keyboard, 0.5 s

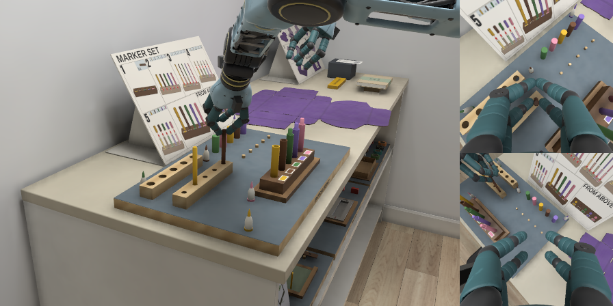R 188 209 1201, -51 84 -18, -32 0 95, 27, tips 19 -22 131, 19 22 131, -19 22 131, -19 -22 131. L -8 314 964, -17 84 51, 95 0 32, 0, tips 19 6 132, 19 -8 132, -19 -12 132, -19 12 132. Base. Camera 456, 1 37 93, 100 -3 0

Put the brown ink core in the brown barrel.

L> d15 r62 s6 thumb 0 -1 -2 index 0 1 -2 middle 0 7 -3 ring 0 -7 -2
